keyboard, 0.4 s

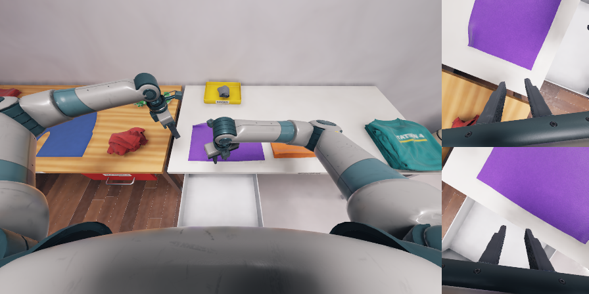R -4 617 326, -5 99 14, 92 0 39, 40. L -218 560 441, 9 99 6, 50 1 -87, 40. Base. Head 0 57. Camera 1566, 0 84 54, 100 0 0

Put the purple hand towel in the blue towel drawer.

R> a5 f9 w14 e3 L> d24 f14 w33 e16 j3
